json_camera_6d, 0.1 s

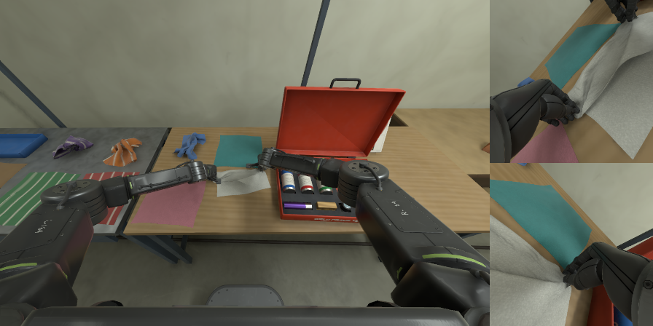R 77 28 803, 0 66 75, -3 -75 66, 0, tips 12 34 104, 19 42 105, 4 41 105, -11 38 102, -24 40 92. L -146 78 765, -1 65 76, -16 75 -65, 0, tips 10 -47 102, 18 -43 106, 2 -38 106, -10 -38 102, -23 -39 92. Base. Head 0 49. Camera 642, 0 -66 -75
{"right": {"position": [0.077, 0.028, 0.803], "rotation": [-1.000, 0.021, -0.014, -0.026, -0.753, 0.658], "gripper": 0.000, "thumb": [0.012, 0.034, 0.104], "index": [0.019, 0.042, 0.105], "middle": [0.004, 0.041, 0.105], "ring": [-0.011, 0.038, 0.102], "little": [-0.024, 0.040, 0.092]}, "left": {"position": [-0.146, 0.078, 0.765], "rotation": [0.987, 0.126, -0.102, -0.162, 0.746, -0.647], "gripper": 0.000, "thumb": [0.010, -0.047, 0.102], "index": [0.018, -0.043, 0.106], "middle": [0.002, -0.038, 0.106], "ring": [-0.010, -0.038, 0.102], "little": [-0.023, -0.039, 0.092]}, "base": [0.000, 0.000, 0.000], "head": [0.002, 0.851]}

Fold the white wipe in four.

{"right": {"position": [0.078, 0.028, 0.803], "rotation": [-1.000, 0.022, -0.014, -0.026, -0.753, 0.657], "gripper": 0.000, "thumb": [0.018, 0.069, 0.083], "index": [0.015, 0.020, 0.093], "middle": [0.004, 0.031, 0.099], "ring": [-0.011, 0.038, 0.102], "little": [-0.023, 0.041, 0.092]}, "left": {"position": [-0.146, 0.074, 0.758], "rotation": [0.987, 0.124, -0.105, -0.163, 0.740, -0.652], "gripper": 0.000, "thumb": [0.015, -0.062, 0.094], "index": [0.016, -0.028, 0.099], "middle": [0.004, -0.032, 0.102], "ring": [-0.010, -0.039, 0.103], "little": [-0.023, -0.039, 0.092]}, "base": [0.000, 0.000, 0.001], "head": [0.004, 0.850]}
